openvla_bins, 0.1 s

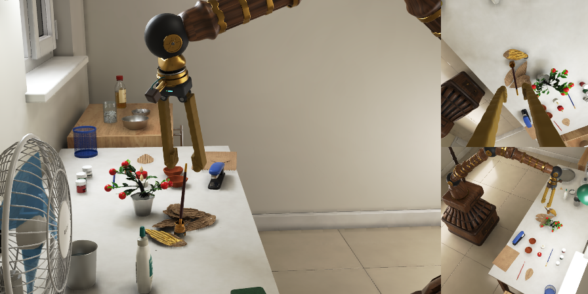R -85 32 1387, 9 83 54, -95 -10 31, 47. Camera 598, 0 -96 -28

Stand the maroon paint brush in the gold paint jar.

128 117 123 128 128 128 151
